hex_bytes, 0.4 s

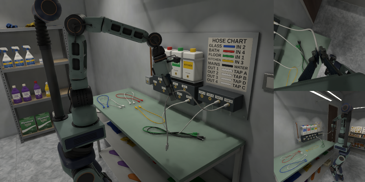R 155 326 859, 29 95 -12, -39 0 -92, 4. Base. Camera 700, -2 32 95, 100 6 0

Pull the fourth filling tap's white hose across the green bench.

6DC65D7C76E27F0B3FFED800800800
